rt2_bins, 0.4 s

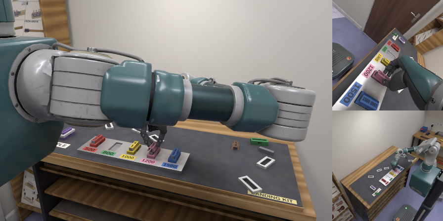R 428 -133 68, 2 0 -100, -8 100 0, 11, tips 15 33 125, 24 60 125, 6 58 126, -10 41 58, -22 41 52. Base. Camera -244 -396 456, 89 29 -36, 32 -95 1

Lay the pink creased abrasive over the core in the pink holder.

0 129 127 121 129 127 130 255 128 128 128 128 128 128 128 128 128 128 128 128 128 128 128 128 128 128
